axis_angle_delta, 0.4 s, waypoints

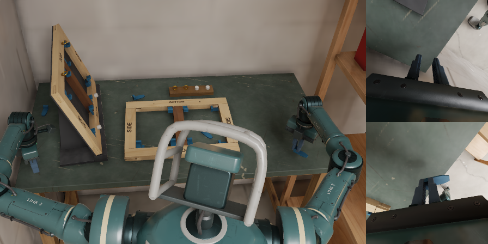R 607 -363 72, 0 0 -100, -58 -81 0, 8. L 432 568 72, 1 0 -100, -89 -45 0, 26. Base. Camera -478 47 1149, 74 1 -67, 5 -100 4

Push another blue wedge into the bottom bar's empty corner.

right position: 0.1 0.0 0.1; rotation: -0.40 0.01 0.91 0.9; gripper: 0.0
left position: 0.2 3.0 0.2; rotation: 0.13 0.11 -0.99 2.0
base: 0.0 0.0 0.0
